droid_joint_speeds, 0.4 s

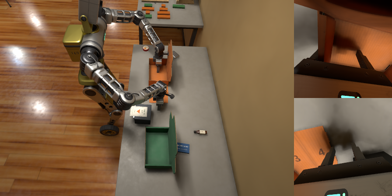R joints 69 45 -95 86 71 -74 47, 462 -273 17, 0 -11 -99, -3 -99 11, 51. L joints 74 24 -103 78 80 -68 55, 476 110 14, 0 -1 -100, -4 -100 1, 88. Torso joints 438. Base. Camera 348 -908 1117, 2 54 -84, 100 -2 1

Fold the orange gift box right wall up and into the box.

[-0.18, 0.32, 0.33, -0.03, 0.65, 0.38, -0.62, 0.52, 0.00, 0.00, 0.00, 0.00, 0.00, 0.00, 0.00, 0.19, 0.000, 0.000, 0.000, 0.000]
